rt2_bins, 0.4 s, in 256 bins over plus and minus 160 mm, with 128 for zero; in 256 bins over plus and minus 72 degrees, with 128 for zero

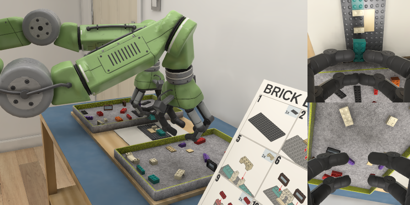R 524 -226 104, 23 14 -96, -43 90 3, 24, tips 18 -20 131, 18 20 130, -18 20 130, -18 -20 131. L 566 58 52, 0 2 -100, -100 8 0, 10, tips 18 13 131, 18 -13 131, -18 -5 130, -18 7 129. Base. Camera 113 -865 425, 43 85 -31, 89 -45 1

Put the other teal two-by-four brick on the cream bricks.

0 129 126 127 127 128 127 206 128 128 128 128 128 128 128 128 128 128 128 128 128 126 120 139 132 133 255 128 128 128 128 128 128 128 128 128 128 128 128 128 128 128
